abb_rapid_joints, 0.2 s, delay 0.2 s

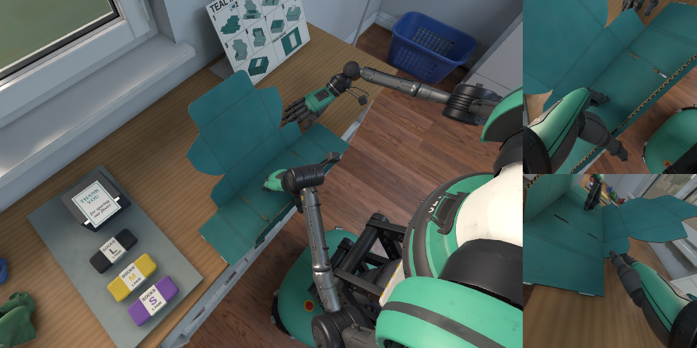R joints 25 46 -26 75 96 -62 -76, 492 -279 765, 6 16 -99, 40 90 17, 29, tips 56 104 74, 27 143 97, 5 153 102, -18 144 98, -40 123 85. L joints 10 5 -34 115 1 -98 21, 368 20 815, -29 7 -96, -92 24 30, 96, tips 14 12 123, 21 -102 125, 4 -106 125, -13 -107 122, -28 -105 102. Torso joints 282. Base. Camera 248 317 1545, 27 -37 -89, -77 -64 3
T_ROB_R: MoveAbsJ [24.6,45.9,-25.8,74.8,95.7,-62.2,-75.6], vmax, fine, tool0;
T_ROB_R: g_MoveTo 29.2;
T_ROB_R: Set_thumb [55.9,104.0,74.2];
T_ROB_R: Set_index [26.5,143.1,97.0];
T_ROB_R: Set_middle [4.6,153.3,101.8];
T_ROB_R: Set_ring [-18.1,144.5,97.8];
T_ROB_R: Set_little [-40.2,122.7,85.3];
T_ROB_L: MoveAbsJ [10.2,5.2,-34.4,114.9,0.7,-97.6,21.2], vmax, fine, tool0;
T_ROB_L: g_MoveTo 96.0;
T_ROB_L: Set_thumb [14.3,11.9,122.9];
T_ROB_L: Set_index [20.8,-102.4,125.3];
T_ROB_L: Set_middle [4.0,-106.5,125.1];
T_ROB_L: Set_ring [-12.7,-107.0,121.7];
T_ROB_L: Set_little [-28.4,-104.8,101.8];
Set_torso [282.1];
Set_base [0.0,0.0,0.0];

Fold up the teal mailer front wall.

T_ROB_R: MoveAbsJ [10.1,55.9,-23.6,97.1,95.2,-51.1,-63.3], vmax, fine, tool0;
T_ROB_R: g_MoveTo 28.7;
T_ROB_R: Set_thumb [55.1,104.5,74.2];
T_ROB_R: Set_index [26.7,143.1,97.0];
T_ROB_R: Set_middle [4.5,152.9,102.1];
T_ROB_R: Set_ring [-17.7,144.9,97.7];
T_ROB_R: Set_little [-40.1,122.0,85.9];
T_ROB_L: MoveAbsJ [10.2,4.7,-34.0,112.3,1.9,-98.5,20.9], vmax, fine, tool0;
T_ROB_L: g_MoveTo 85.2;
T_ROB_L: Set_thumb [14.3,8.5,123.9];
T_ROB_L: Set_index [20.6,-105.5,124.4];
T_ROB_L: Set_middle [6.7,-98.9,127.2];
T_ROB_L: Set_ring [-12.3,-106.8,122.0];
Set_base [0.0,-0.1,0.0];
